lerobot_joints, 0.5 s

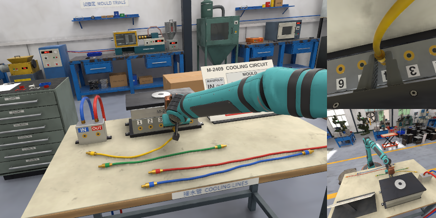R joints -18 9 102 -40 29 53, 863 189 906, 74 -9 -67, 11 99 0, 14. Camera -12 447 1344, 91 -22 -36, -27 -96 -7
{"j1.pos": -18.1, "j2.pos": 9.4, "j3.pos": 102.3, "j4.pos": -39.9, "j5.pos": 29.0, "j6.pos": 53.0, "grip.pos": 13}

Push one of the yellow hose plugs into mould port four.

{"j1.pos": -17.6, "j2.pos": 10.1, "j3.pos": 101.6, "j4.pos": -38.5, "j5.pos": 27.9, "j6.pos": 51.0, "grip.pos": 0}
